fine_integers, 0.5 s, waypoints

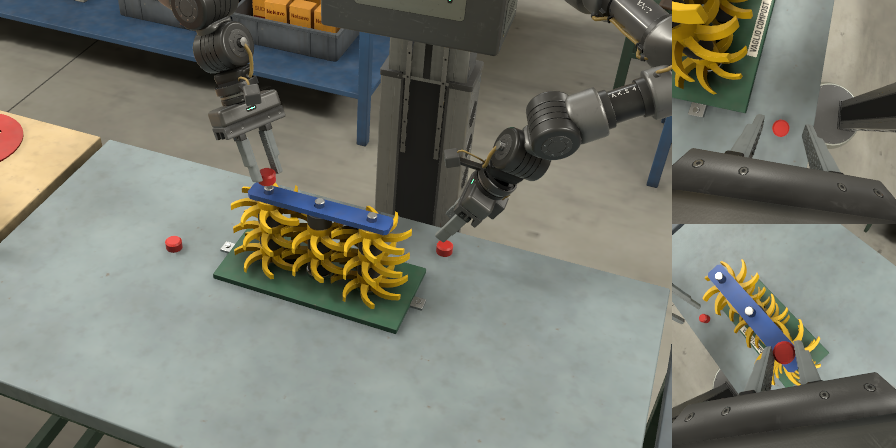R 557 -111 1054, 27 42 -87, 84 -54 0, 29. L 423 176 918, -2 -50 -87, -100 4 0, 54. Base. Camera 1608 386 1932, -72 -25 -65, -34 94 1
55693,-11141,105407,-24677,-13541,-6591,2878,42301,17604,91841,18859,-19594,5085,5370,0,0,0

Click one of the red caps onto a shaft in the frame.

55666,-10866,105229,-24614,-13500,-6591,70,42296,17536,91898,18880,-19593,5066,5370,-15,0,0
